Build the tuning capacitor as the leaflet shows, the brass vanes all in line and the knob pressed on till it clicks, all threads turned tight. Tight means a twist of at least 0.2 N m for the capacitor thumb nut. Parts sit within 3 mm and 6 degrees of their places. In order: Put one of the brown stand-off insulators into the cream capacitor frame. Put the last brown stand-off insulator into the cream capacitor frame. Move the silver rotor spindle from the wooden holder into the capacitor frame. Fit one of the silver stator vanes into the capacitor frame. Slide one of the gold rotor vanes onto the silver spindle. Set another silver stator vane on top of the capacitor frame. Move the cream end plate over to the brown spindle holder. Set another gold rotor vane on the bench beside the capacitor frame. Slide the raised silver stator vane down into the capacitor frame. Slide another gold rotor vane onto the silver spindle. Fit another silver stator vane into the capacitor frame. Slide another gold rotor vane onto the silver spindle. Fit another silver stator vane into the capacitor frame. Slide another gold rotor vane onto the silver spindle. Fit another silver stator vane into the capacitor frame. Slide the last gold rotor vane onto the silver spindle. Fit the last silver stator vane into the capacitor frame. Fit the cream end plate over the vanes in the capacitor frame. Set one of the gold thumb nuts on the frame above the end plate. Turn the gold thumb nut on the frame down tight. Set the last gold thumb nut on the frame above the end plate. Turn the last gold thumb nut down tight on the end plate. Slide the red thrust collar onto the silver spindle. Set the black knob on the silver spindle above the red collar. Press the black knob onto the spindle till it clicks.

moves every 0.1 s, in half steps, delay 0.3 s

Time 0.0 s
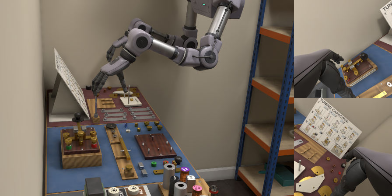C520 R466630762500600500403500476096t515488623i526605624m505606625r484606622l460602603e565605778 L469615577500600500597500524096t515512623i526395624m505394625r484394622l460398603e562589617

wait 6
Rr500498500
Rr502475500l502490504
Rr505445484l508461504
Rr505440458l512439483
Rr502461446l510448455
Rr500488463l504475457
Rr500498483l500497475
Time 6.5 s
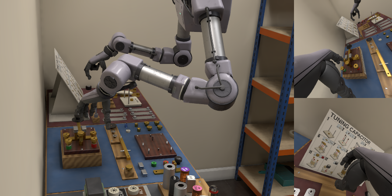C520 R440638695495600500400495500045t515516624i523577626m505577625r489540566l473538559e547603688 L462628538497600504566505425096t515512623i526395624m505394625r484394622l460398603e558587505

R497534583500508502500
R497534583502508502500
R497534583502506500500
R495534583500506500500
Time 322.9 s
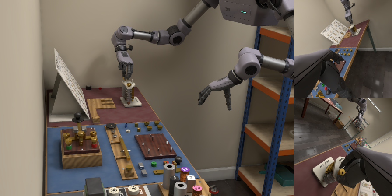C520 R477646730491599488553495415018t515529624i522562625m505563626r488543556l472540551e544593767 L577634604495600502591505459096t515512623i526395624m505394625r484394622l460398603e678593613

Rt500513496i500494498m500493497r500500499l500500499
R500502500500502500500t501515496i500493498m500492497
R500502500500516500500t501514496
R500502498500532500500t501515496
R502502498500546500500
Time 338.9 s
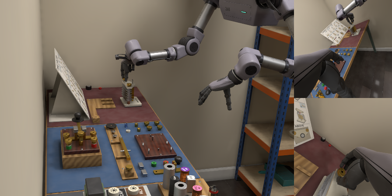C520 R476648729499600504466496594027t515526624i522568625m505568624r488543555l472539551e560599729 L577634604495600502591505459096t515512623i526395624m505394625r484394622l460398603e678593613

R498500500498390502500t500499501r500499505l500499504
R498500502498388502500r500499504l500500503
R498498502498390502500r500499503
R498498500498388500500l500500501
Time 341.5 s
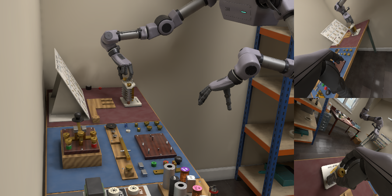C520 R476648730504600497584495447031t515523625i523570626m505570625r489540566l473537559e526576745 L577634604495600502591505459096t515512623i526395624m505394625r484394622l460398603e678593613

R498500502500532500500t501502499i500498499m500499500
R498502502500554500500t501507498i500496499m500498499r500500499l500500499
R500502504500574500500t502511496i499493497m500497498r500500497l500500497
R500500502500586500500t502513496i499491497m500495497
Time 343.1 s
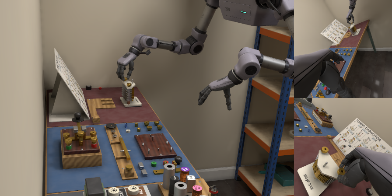C520 R477648730497600496417495445018t514531624i522564625m505564624r488541557l473538553e575607770 L577634604495600502591505459096t515512623i526395624m505394625r484394622l460398603e678593613

R500500498504594500500
R500500498504594500500
R500500496504596500500
R498500498502592500500
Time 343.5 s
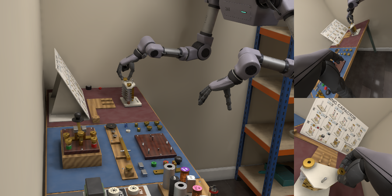C520 R477648729495600499401496513018t514531624i522564625m505563624r488542556l473539551e581610751 L577634604495600502591505459096t515512623i526395624m505394625r484394622l460398603e678593614

R498500498502592500500
R498500498502594498500
R498500498502594498500
R498500498502592500500
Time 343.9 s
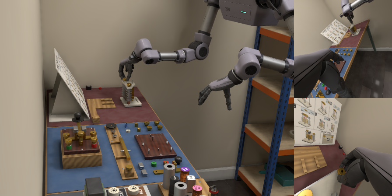C520 R477648729496600503426495568017t514531624i522564625m505563624r488543556l472540551e573606735 L577634604495600502591505459096t515512623i526395624m505394625r484394622l460398603e678593614

R498500500500590500500
R498500502500590498500
R498498502500580498500
R500498502500562498500
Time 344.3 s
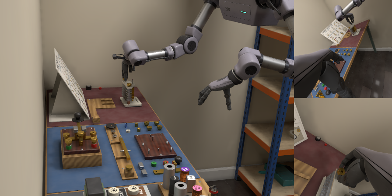C520 R476648729499600505497495600017t514531624i522564625m505563624r488543556l472540551e555596727 L577634604495600502591505459096t515512623i526395624m505394625r484394622l460398603e678593613

R500500502498532498500
R500500502
Rt503510497i499492498m500497499l500501500
R500500502500500500500t503508498i499493498m500498500
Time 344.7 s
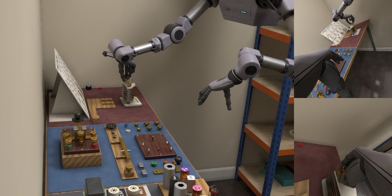C520 R476648729502600505553495585018t514531624i522564625m505563624r488543556l472540551e538581724 L577634604495600502591505459096t515512623i526395624m505394625r484394622l460398603e678593613

Rm500499500
Rt502507499i500495499
Rt500503500i500498500
R500500500500498500500t499500500i500501500m500500499
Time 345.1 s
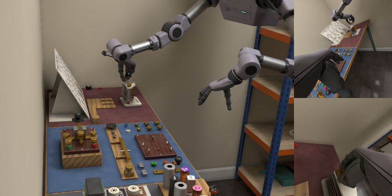C520 R476648729503600504556495583018t514530624i522563625m505563624r488543556l472540551e536580724 L577634604495600502591505459096t515512623i526395624m505394625r484394622l460398603e678593613

R500500500500492500500m500501500
R502500500500484500500t500499500i500501500m500501500
R502500500500466500500i500501500m500502500
R500502500500442500500t501497500i500503500m500504500
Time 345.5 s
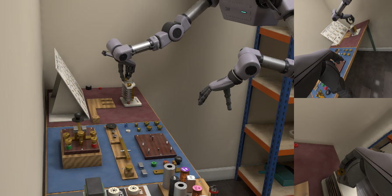C520 R476648729503600504556495583019t514529625i522564626m505563625r488543556l472540551e537580724 L577634604495600502591505459096t515512623i526395624m505394625r484394622l460398603e678593613

R502502500500418500500t501495499i501505500m500506500r500499503l500499502
R502502500500400500500m500504501r500499505l500499504
R504502500500394502500t500497500r500499505l500499504
R502500500500388502500m500501501r500499505l500499505
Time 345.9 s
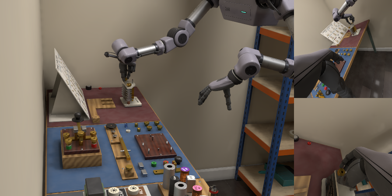C520 R476648729501600504524496597025t514527625i522567626m505566624r488543556l472540551e544588725 L577634604495600502591505459096t515512623i526395624m505394625r484394622l460398603e678593613

R502500502502388502500m500501500r500499505l500499504
R500500502500390502500r500499504l500499504
R500500502498390502500
R498500502498392502500r500499501
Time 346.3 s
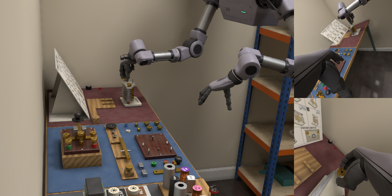C520 R477648729498600504447496584032t515523624i523570626m505570626r489541562l473539556e566602731 L577634604495600502591505459096t515512623i526395624m505394625r484394622l460398603e678593613

R498500500498390502500l500499501
R498498500498390500500
R498498500498392500500
R498498500498392500500
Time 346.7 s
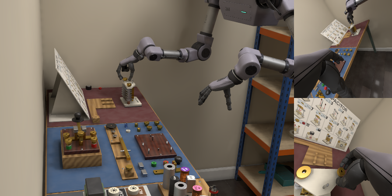C520 R477648730496600502402495517032t515523625i523570626m505570625r489540566l473538559e580609746 L577634604495600502591505459096t515512623i526395624m505394625r484394622l460398603e678593613

R498498500496390500500
R498498500496390498500
R498498500498390498500
R496498500498390498500
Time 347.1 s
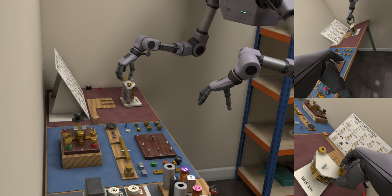C520 R477648730496600499421496439032t515523625i523570626m505570625r489540566l473537560e575608768 L577634604495600502591505459096t515512623i526395624m505394625r484394622l460398603e678593613

R496498500498390496500
R496496498498390496500
R496496498498392498500
R500496496500396498500
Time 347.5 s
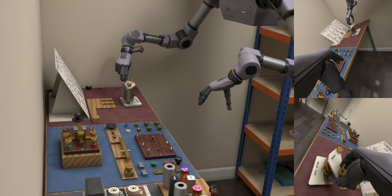C520 R477648730498600496492496400032t515523625i523570626m505570625r489540566l473537560e557599775 L577634604495600502591505459096t515512623i526395624m505394625r484394622l460398603e678593613

R502496496500410496500
R500494496502432496500
R502496498502456498500
R502496498502476498500
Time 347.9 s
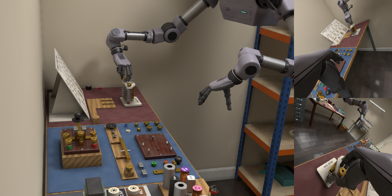C520 R476648730502600496565495425033t515523625i523570626m505570625r489540566l473537560e536587757 L577634604495600502591505459096t515512623i526395624m505394625r484394622l460398603e678593614

hold
hold
R500500500500500500500
hold
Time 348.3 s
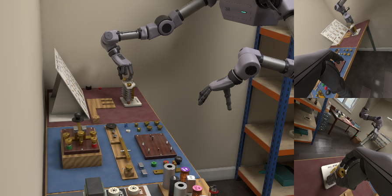C520 R476648730504600497584495446032t515523625i523570626m505570625r489540566l473537560e526576745 L577634604495600502591505459096t515512623i526395624m505394625r484394622l460398603e678593613

Rt500503500i500497500m500498500
Rt500506500i499494500m500495500
R502500498500504500500
R500500498500508500500t500505500i499494500m500495500
R500500500500514500500t500501500i500498500m500499500
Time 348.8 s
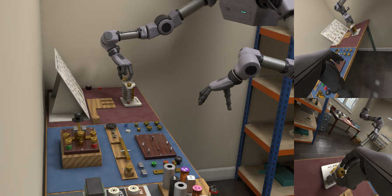C520 R476648730504600497584495447030t515524625i522569626m505570625r489540566l473537560e526575745 L577634604495600502591505459096t515512623i526395624m505394625r484394622l460398603e678593613

R500500500500532500500t501506498i500496499m500498499r500500499l500500499
R500500502500554500500t501511497i500494498m500497498r500500497l500500497
R500500504500572500500t502514496i499492497m500495498
R500500504498586500500r500500497
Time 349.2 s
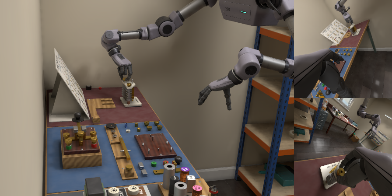C520 R476648729504600497581495442021t514528625i522564626m505565625r489540566l473537560e528578747 L577634604495600502591505459096t515512623i526395624m505394625r484394622l460398603e678593613

R502500502498594500500t503513497i499490497m500496499r500500497l500500498
R504500502498594500500m500496499l500500498
R504500502498594500500r500500497l500500498
R504500500498592500500r500501497l500500498
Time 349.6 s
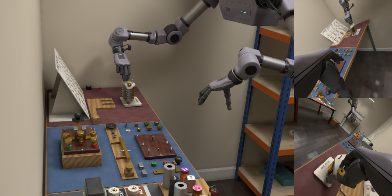C520 R476648730502600496533496406018t514531624i522564625m505563624r489540562l473537557e540591762 L577634604495600502591505459096t515512623i526395624m505394625r484394622l460398603e678593613

R504502500500594502500
R504502500500596502500t504513496r500501498l500501498
R504500498498594502500
R504500498500594500500r500501498l500501498
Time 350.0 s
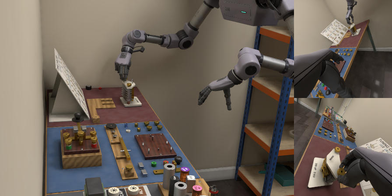C520 R476648730499600496464496407018t513530624i522564625m505563624r489540559l473537554e558600776 L577634604495600502591505459096t515512623i526395624m505394625r484394622l460398603e678593613

R502500498500592500500
R502502496502594502500
R502500496502594502500t504512497m500495498r500501499l500501499
R501500494502592500500
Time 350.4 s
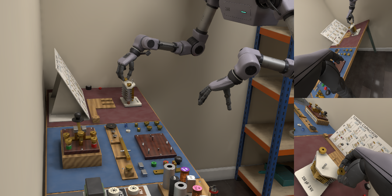C520 R477648730497600497412496453018t514531624i522564626m505563625r488542557l473538552e575607769 L577634604495600502591505459096t515512623i526395624m505394625r484394622l460398603e678593613

R501500494502594500500
R500500494502594500500
R500500494502592500500
R500500494502594500500
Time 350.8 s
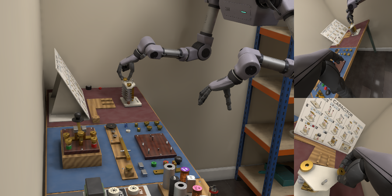C520 R477648730496600500402496521018t514531624i522564626m505563624r488543555l472539551e581610750 L577634604495600502591505459096t515512623i526395624m505394625r484394622l460398603e678593614

R498500494502594500500
R498500494502596498500
R498500494502592498500
R496500496502592498500
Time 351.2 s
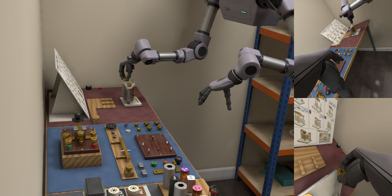C520 R477648729496600503432496573018t514531624i522564626m505562624r488543555l472539551e573606736 L577634604495600502591505459096t515512623i526395624m505394625r484394622l460398603e678593614

R496500496500592498500
R498500498500590498500
R498498500502576498500
R498498500502560498500
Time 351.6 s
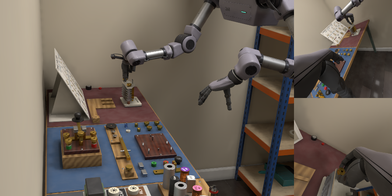C520 R477648729500600505506495600018t514531624i522564626m505562624r488543555l472539551e555596727 L577634604495600502591505459096t515512623i526395624m505394625r484394622l460398603e678593613

R500500502500534498500
hold
R500500500500502500500
Rt503510497i499491498m500497499l500501500
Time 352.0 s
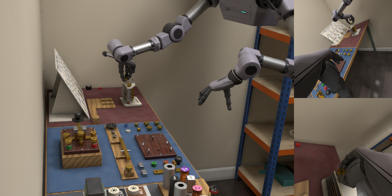C520 R476648729503600505555495584018t514531624i522564626m505562624r488543555l472539551e538581724 L577634604495600502591505459096t515512623i526395624m505394625r484394622l460398603e678593613

Rt503508498i499492498m500498499
Rt502507498i499494498
R500500500500498500500t501503500i500498500m500499500
R500500500500496500500t500501500i500501500m500501500l500499500
R500500500500492500500t500499500
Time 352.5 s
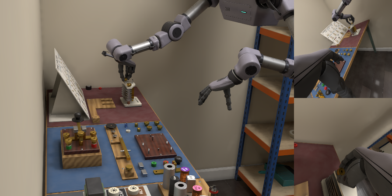C520 R476648729503600504556495582018t515530624i522564626m505562624r488543555l472540551e536580724 L577634604495600502591505459096t515512623i526395624m505394625r484394622l460398603e678593613

R500500500500486500500i500501500m500501500
R500500500500466500500t500499500m500501500
R500500500500444500500t500497500i500503500m500503500
R502502500500420500500t500495500i501505499m500507500r500499503l500499502
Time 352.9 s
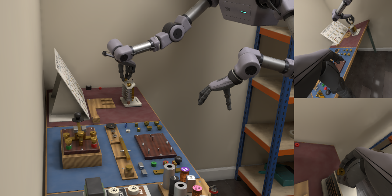C520 R476648729503600504552495585021t514528625i522565626m505563624r488543555l472539551e537581724 L577634604495600502591505459096t515512623i526395624m505394625r484394622l460398603e678593613

R502502500500400500500m500507500r500499505l500499504
R504502500500392500500m500504501r500499505l501498505
R502500502500390502500i500501500r500499506l500499505
R500500502500390502500t501500500r500499505l500500504
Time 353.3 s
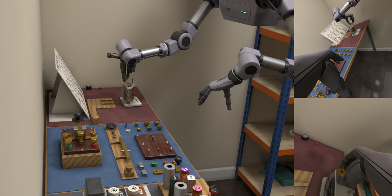C520 R476648729501600505506495600029t514525624i522569625m505568624r488542557l473539552e549592726 L577634604495600502591505459096t515512623i526395624m505394625r484394622l460398603e678593613

R500500502500390502500r500499505l500500503
R500500502500392502500
R500500502498390502500
R500500502498390500500
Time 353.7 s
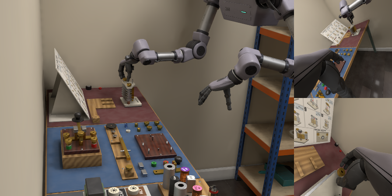C520 R477648729498600504437496578032t515523624i523571625m505571625r489541563l473537557e571605734 L577634604495600502591505459096t515512623i526395624m505394625r484394622l460398603e678593613

R498500500498390500500
R498500500496390500500
R498500500496390500500
R498500500498390500500
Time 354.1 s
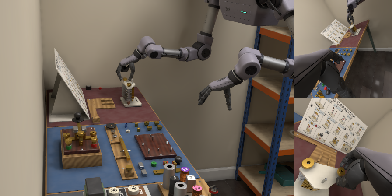C520 R477648730496600501400496507032t515523624i523571625m505571625r489540566l473537559e581610751 L577634604495600502591505459096t515512623i526395624m505394625r484394622l460398603e678593613

R496498500498388498500
R496498500496390496500
R496496500496390496500
R498496500498390498500
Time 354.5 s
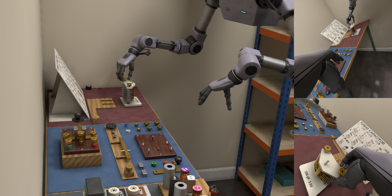C520 R477648729496600498428496431032t515523624i523571625m505571625r489540566l473537559e572606772 L577634604495600502591505459096t515512623i526395624m505394625r484394622l460398603e678593613

R498498498498392498500
R498498498500392496500
R498496498500392496500
R498494496500410496500
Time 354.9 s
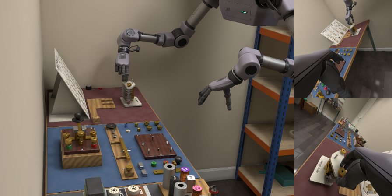C520 R476648730499600496512496401032t515523624i523571625m505571625r489540566l473537559e552597772 L577634604495600502591505459096t515512623i526395624m505394625r484394622l460398603e678593613

R502494496500432498500
R504496498502456498500
R502498500502476498500
R500498500
